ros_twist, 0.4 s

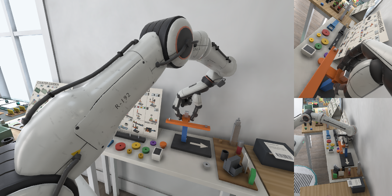R 685 37 175, -1 0 -100, -34 94 0, 36, tips 22 37 176, 34 94 178, 9 94 178, -14 61 80, -31 60 72. Camera 74 -211 481, 72 62 -31, 65 -76 1

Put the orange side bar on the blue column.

twist: {linear: {x: -0.004, y: -0.002, z: 0.036}, angular: {x: 0.00, y: 0.00, z: 0.00}}
gripper: {position: 0.043}
thumb: {thumb_x: 0.000, thumb_y: -0.019, thumb_z: 0.002}
index: {index_x: 0.001, index_y: 0.016, index_z: 0.002}
middle: {middle_x: 0.000, middle_y: 0.017, middle_z: 0.002}
ring: {ring_x: 0.000, ring_y: 0.000, ring_z: 0.000}
little: {little_x: -0.001, little_y: -0.001, little_z: 0.002}
